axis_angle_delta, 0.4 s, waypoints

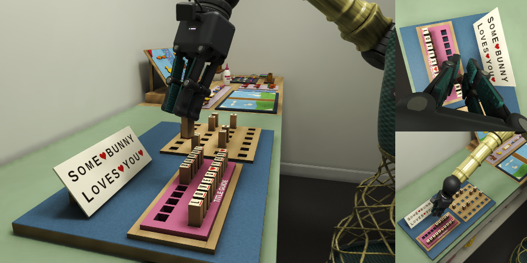R 811 225 931, 33 25 -91, 59 -81 0, 15. Camera 866 703 1036, -16 -94 -30, -99 16 1

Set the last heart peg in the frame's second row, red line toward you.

position: 1.2 4.8 -2.3; rotation: 0.03 0.00 1.00 27.9; gripper: 0.8
